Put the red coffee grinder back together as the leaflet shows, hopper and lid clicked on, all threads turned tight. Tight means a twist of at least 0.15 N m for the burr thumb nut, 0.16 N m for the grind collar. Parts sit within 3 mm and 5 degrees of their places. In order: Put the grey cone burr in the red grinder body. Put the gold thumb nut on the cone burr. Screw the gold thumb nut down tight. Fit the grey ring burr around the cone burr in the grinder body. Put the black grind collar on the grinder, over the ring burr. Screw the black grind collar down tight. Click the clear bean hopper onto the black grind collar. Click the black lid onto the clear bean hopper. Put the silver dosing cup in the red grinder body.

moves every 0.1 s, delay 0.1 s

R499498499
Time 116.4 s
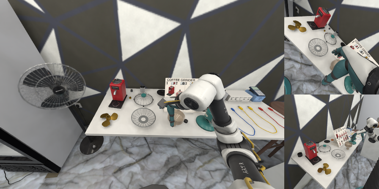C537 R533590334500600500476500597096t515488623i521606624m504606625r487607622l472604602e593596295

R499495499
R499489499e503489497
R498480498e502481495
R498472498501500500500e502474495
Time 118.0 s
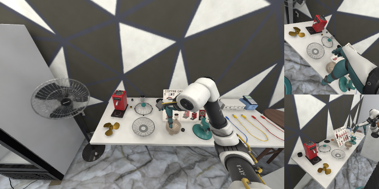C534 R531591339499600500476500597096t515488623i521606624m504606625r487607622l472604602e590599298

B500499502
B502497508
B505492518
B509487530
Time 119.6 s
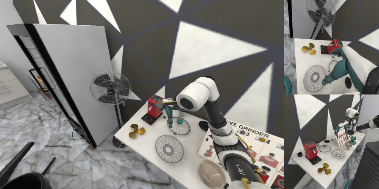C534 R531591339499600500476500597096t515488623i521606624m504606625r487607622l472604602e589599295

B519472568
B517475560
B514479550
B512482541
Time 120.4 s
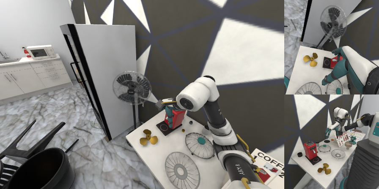C534 R531591338499600500476500597096t515488623i521606624m504606625r487607622l472604602e588599298

hold
hold
hold
hold
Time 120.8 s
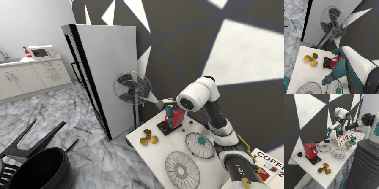C534 R531591339500600500476500597096t515488623i521606624m504606625r487607622l472604602e590599299

hold
hold
hold
hold
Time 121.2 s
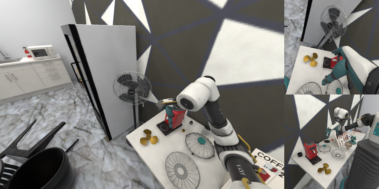C534 R531591339499600500476500597096t515488623i521606624m504606625r487607622l472604602e590599299

R498499499
R496499500500500502500
R494500500500500504500
R491500500499500506500
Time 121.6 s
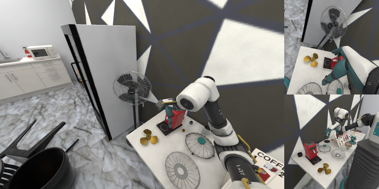C534 R530591339497600500476499597096t515488623i521606624m504606625r487607622l472604602e590599298

R488501499499500508500
R484501499498501511500
R482501499498501513500
R479500499497501516500
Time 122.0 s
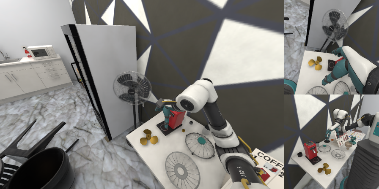C534 R525592339483599498477498597096t515488623i521606624m504606625r487607622l472604602e590600296

R478499499496502518500
R477498498495503520500
R475497497494503522500
R474494496492504525500
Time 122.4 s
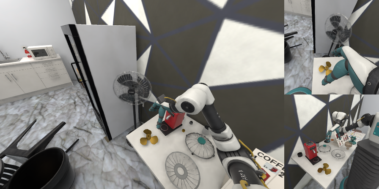C534 R515592338457590492480499598096t515488623i521606624m504606625r487607622l472604602e592603292

R475491496490505527500
R477489497488506528500
R478486499486507531500
R481483500484508532500
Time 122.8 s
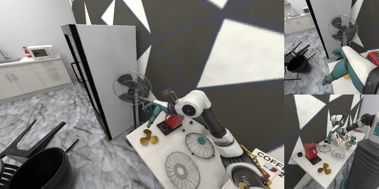C534 R505588337429569485486507599096t515488623i521606624m504606625r487607622l472604602e594605289

R485480502482508533500
R490477505480509535500
R496476509479511536500
R503477513478512537500
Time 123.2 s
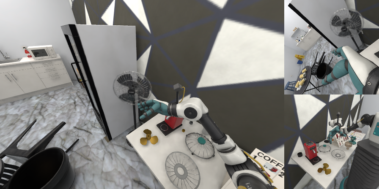C534 R500578338405524483490527596096t515488623i521606624m504606625r487607622l472604602e596607282

R509478517476513538500
R516480522475513538500
R524483525475514538500
R531488528474515538500
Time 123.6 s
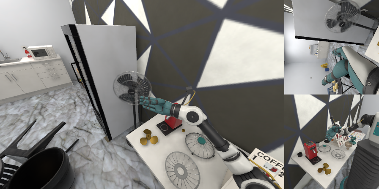C534 R505568347405470501485552584096t515488623i521606624m504606625r487607622l472604602e599609275

R538494530475515538500
R544500531476516538500
R549507531476517538500
R553514529477518537500
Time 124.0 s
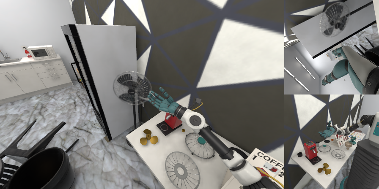C534 R523565361435433537469567568096t515488623i521606624m504606625r487607622l472604602e602609267

R555520526479519535500
R557525522481520534500
R559530517483520533500
R557533511485520531500
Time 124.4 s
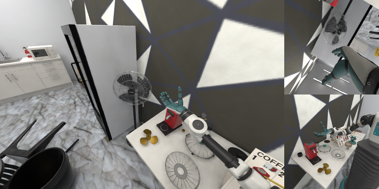C534 R548574372484428568452566558096t515488623i521606624m504606625r487607622l472604602e605608261

R556535507486521529500
R554535502488521526500
R551536497490520524500
R547534493492519521500
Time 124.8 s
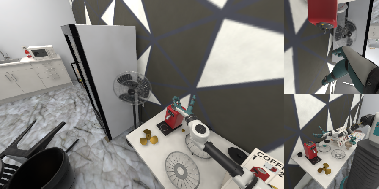C534 R576592374535448578445556562096t515488623i521606624m504606625r487607622l472604602e607607254

R543533491493519519500
R539529489494518516500
R534527487495516514500
R528522487496514511500
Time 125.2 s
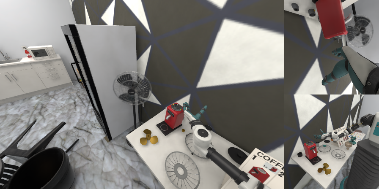C534 R594605370563466569449549571096t515488623i521606624m504606625r487607622l472604602e608606250

R524519488497512510500
R519515490498510508500
R514511492499508505500
R509508494499506503500
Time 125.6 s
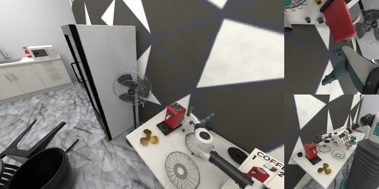C534 R602612366575475561453546576096t515488623i521606624m504606625r487607622l472604602e609605248

R504504497499503502500
hold
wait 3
R498498500
R497497500
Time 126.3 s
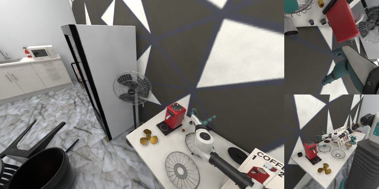C534 R604614364578478558455545577096t515488623i521606624m504606625r487607622l472604602e609605248

hold
hold
R498498501
hold
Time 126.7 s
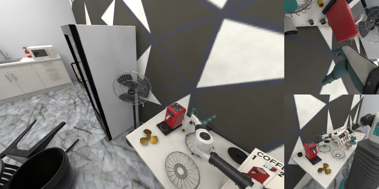C534 R604614364578478558455545577096t515488623i521606624m504606625r487607622l472604602e609605248

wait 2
Ri501500500r500495501
Rm501500500r500472499l501485506
Ri502500500m502500500r501440477l505454502
Rr502443452l507437477
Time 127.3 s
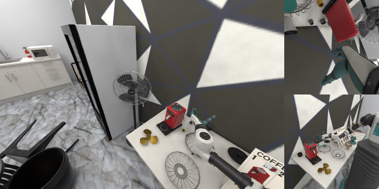C534 R604614364578478558455545577096t515488623i522605624m504606625r487596623l472601604e609605248

Rr505469448l506455454
Rr502494469l504484459
Rr500500490l501500481
Rr500500498l500501494
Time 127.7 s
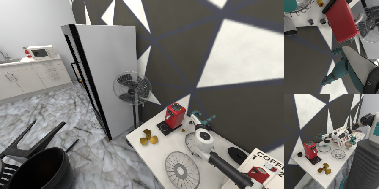C534 R604614364578478558455545577096t515488623i523606624m506606625r490540569l478538566e609605248

R502500503500501502500t500509501i500488501m500491500r500500499l501500497
R510502510500503506500t500512501i500485501m500488500
R517506517500505511500t500514501i501487500m500488500
R519511521499507515500t500512500i501489500m500488500
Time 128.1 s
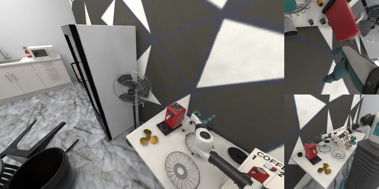C534 R606614366580480557455544578086t515496624i523594626m506598625r490540567l479539560e608606249

R516515520499507517500t500513500i500495500m500488500
R513516518499507517500t500505500i500495500m500490500
R511516515499507517500t500504500i500496500m500495500
R509516514499507517500t500510499i500494500m500496499r500500499l500500499
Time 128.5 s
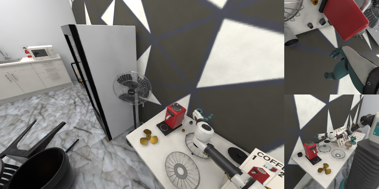C534 R614622374588502548454533582059t515510624i524584625m506583625r490540566l479539560e601612257

R508516514499507517500t500501500i500498500m501499500l499500500
R507515513498507517500t500499500l499500500
R506515513498507517500t500497500l500500501
R505515512499506517500r500500501l501500500
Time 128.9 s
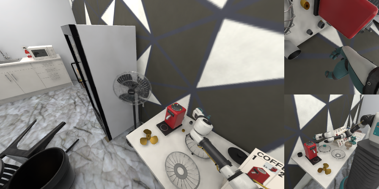C534 R618630379589524539456524586054t515512624i524581625m507581625r490540566l478539560e596616264

R505516512499506518500
R505515511498506518500
R504515511498507518500
R503516511498506517500
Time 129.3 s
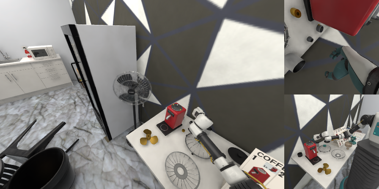C534 R620638384583547530459516590054t515512624i524581625m507581625r490540566l479539560e593616271

R502516511498506517500
R501517511498506517500
R500517511498506518500
R499518511498506517500
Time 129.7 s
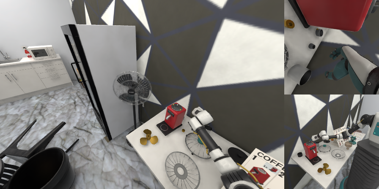C534 R621646388572566521464509593054t515512624i524581625m507581625r490540566l479539560e589615278

R498518511498505517500
R496520511498505517500
R493520511498505518500
R489522512498505518500
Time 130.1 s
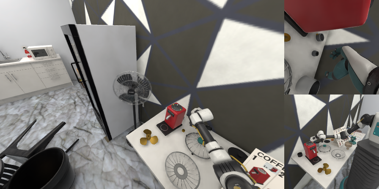C534 R620654392558580515469504595054t515512624i524581625m507581625r490540566l479539560e586614284

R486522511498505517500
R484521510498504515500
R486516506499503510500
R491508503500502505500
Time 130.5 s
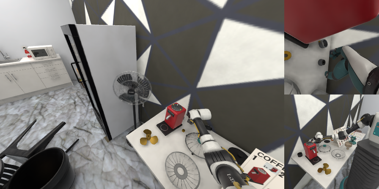C534 R613665397536593509475501597054t515512624i524581625m507581625r490540566l479539560e579611295

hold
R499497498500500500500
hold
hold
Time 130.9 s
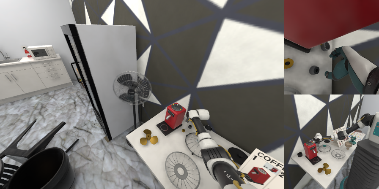C534 R612667398533594508477500597054t515512624i524581625m507581625r490540566l479539560e578611295

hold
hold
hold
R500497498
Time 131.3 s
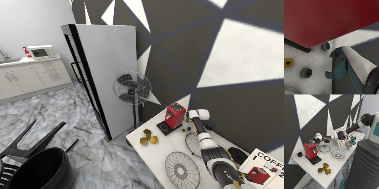C534 R612667397533594508476500597054t515512624i524581625m507581625r490540566l479539560e578611295

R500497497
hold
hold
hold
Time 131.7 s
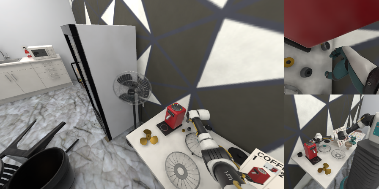C534 R612667397533594508476500597054t515512624i524581625m507581625r490540566l479539560e579611295

R499492492500493500500
R498487486500486501500
R499487482500481501500
R498491482501480501500
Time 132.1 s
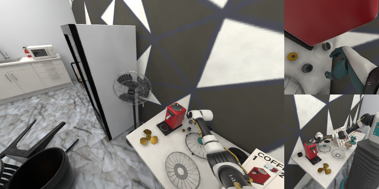C534 R612664393531594513462500592054t515512624i524581625m507581625r490540566l479539560e586611289

R497494483500480500500
R496495484500481500500
R496495485500481501500
R496497485500481501500
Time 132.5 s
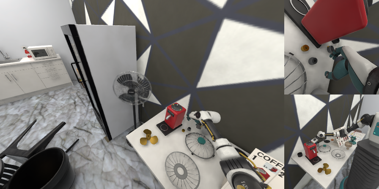C534 R611662388527594521439500579054t515512624i524581625m507581625r490540566l479539560e594608283

R495497486500481500500
R494498486500481500500
R494498486500481500500
R493500487500481500500
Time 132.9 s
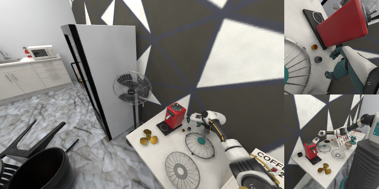C534 R609662383521594527422499562054t515512624i524581625m507581625r490540566l479539560e598605281

R493501487500481500500
R491503487500481500500
R489506490500482500500
R488509492500483500500
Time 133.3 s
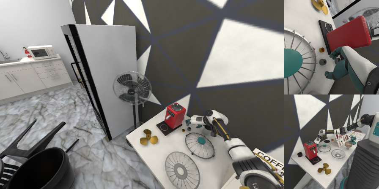C534 R606664379513594532408500540054t515512624i524581625m507581625r490540566l479539560e600603281

R491506495500489500500
hold
R499498499
hold
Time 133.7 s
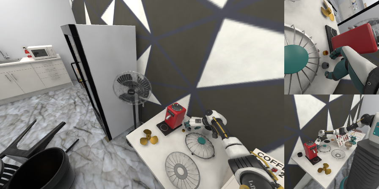C534 R603666377509594533404500528054t515512624i524581625m507581625r490540566l479539560e598604283

hold
R499490500496503501500
R499484502492505502500
R500492504490506503500
R499506504491506503500
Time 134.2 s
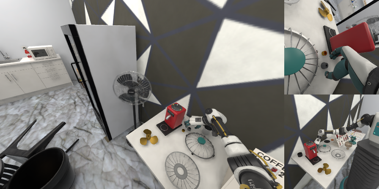C534 R603663378509596526405500532054t515512624i524581625m507581625r490540566l479539560e596602288

R498509502494504502500
hold
hold
hold
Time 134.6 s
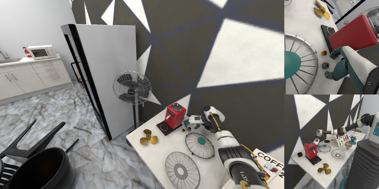C534 R603666379507598519407500536054t515512624i524581625m507581625r490540566l479539560e592602292

hold
hold
hold
R500505500t500505500i500495500m500495500
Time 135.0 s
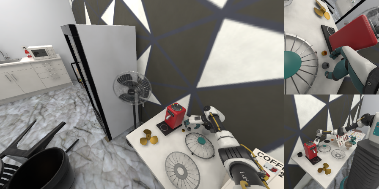C534 R603666379507598519407500536054t515512624i524581625m507581625r490540566l479539560e592602292

R500513502
R500517503t500505500i500495500m500495500
R499515502t500504500i500495500m500495500
R499508500t500504500i500495500m500495500
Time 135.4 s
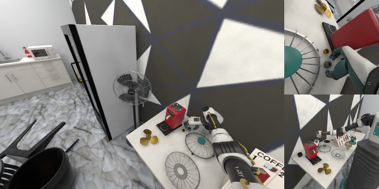C534 R604672380507598519407500536044t515517624i524576625m507576625r490540566l479539560e588601297

Ri500495500m500495500
Rt500503500i500495500m500495500
Rt500504500i500495500m500495500
Ri500495500m500495500
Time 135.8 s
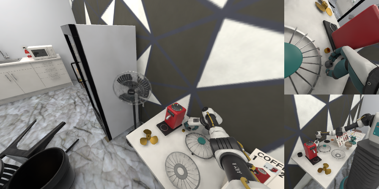C534 R604674380507598519407500536033t515521624i524569625m507569625r490540566l479539560e586599300

Rt500504500i500495500m500495500
Rt500504500i500495500m500495500
Rt500504500i500494500m500495500
Rt500504500i500494500m500495500
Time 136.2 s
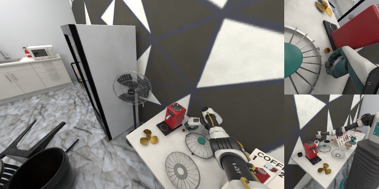C534 R604674380507598519407500536022t515526624i524563626m507563626r490540566l479539560e586599300

Rt500502499i499498499m500499499
Rt500508498i499497498m499497498r500500498l500500499
Rt501514497i499495498m499495498r500500497l500500497
Rt501515496i499494498m499494497l501500497
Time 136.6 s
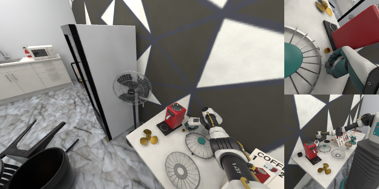C534 R604674380508598519407500536020t515526624i524561625m506561625r490540565l479539559e586599300

Ri499493498m500493497r500500497
Rt501514496i499492498r500500497l501501497
hold
Rr500500497l500500498
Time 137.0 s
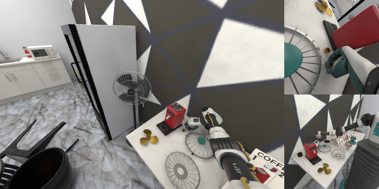C534 R604674380507598519407500536019t515528624i524561625m506561625r491540562l480540555e586599300

Rl500500498
Rr499500497l500500498
R498497497
Rr500501498l500501498
R498498497
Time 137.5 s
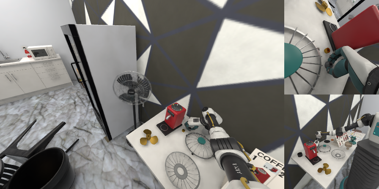C534 R604673380507598519407500536018t515528624i524561625m506561625r490540558l479540552e586600300

hold
Rr499501499l500501499
hold
R499491497
R499480497r500502499
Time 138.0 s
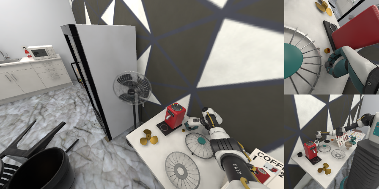C534 R604673380507598519407500536018t515528624i524561625m506561625r490541556l478541551e586600300

R502466496
R503453494
R504446492500501500500
R504441492500502500500
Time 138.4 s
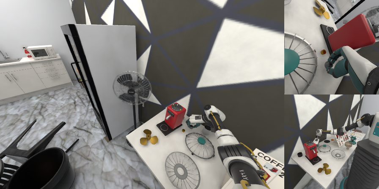C534 R605660379508598519407500536018t515528624i524561625m506561625r490543556l478542551e597600289

R501442493499502501500
R498441495499502501500
R491443499
R484445504499502500500
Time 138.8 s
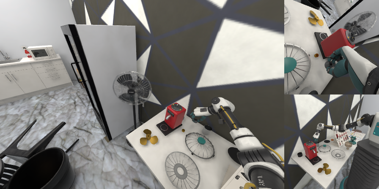C534 R605640377508598518408500539018t515528624i525561625m506561625r490543556l478542550e604593285

R475449510499502501500
R467455515499502501500
R460462519
R456469522499502500500
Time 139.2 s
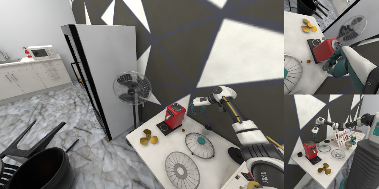C534 R597620381508598517409500541018t515528624i524561625m506561625r490543556l478542550e604590289

R454476524
R454483524500502500500
R459490522500501500500
R468496516
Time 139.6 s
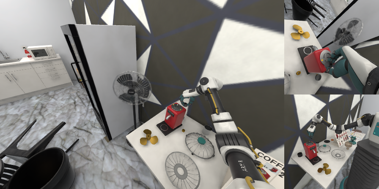C534 R579611390508598516410500543018t515528624i525561625m506561625r490543556l478542550e588594303

R479499510
R490499503
hold
R500498498t502514497i498492497m500493498
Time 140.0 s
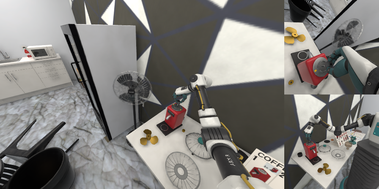C534 R570610395508599515410501544018t515528624i525561625m506561625r490543556l478542550e579594309

hold
hold
hold
hold
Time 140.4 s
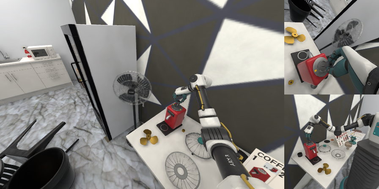C534 R570610395508598515410500544018t516528624i524560625m506561626r490543556l478542550e578595309

hold
hold
hold
R500499499
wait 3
R500501500500501500500
